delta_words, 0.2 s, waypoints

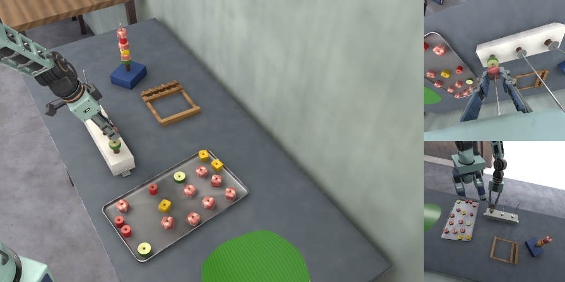R -288 897 877, 33 93 18, -51 2 86, 28. Base. Camera 1042, 0 73 68, 100 -1 0

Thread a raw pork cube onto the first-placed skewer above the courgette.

R down 21 ccw 1 tipleft 1 close 5 B500500500
